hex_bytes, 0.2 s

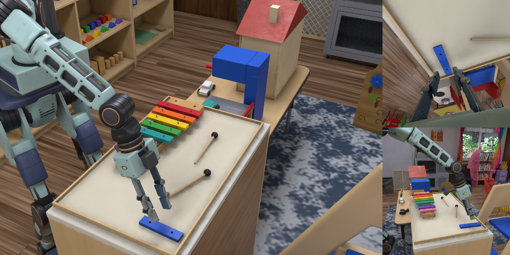R -84 802 771, 32 92 -22, 56 1 83, 42. Camera 888, 0 58 81, 100 0 0

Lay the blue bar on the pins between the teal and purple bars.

8377E58D57BB7FB770B21
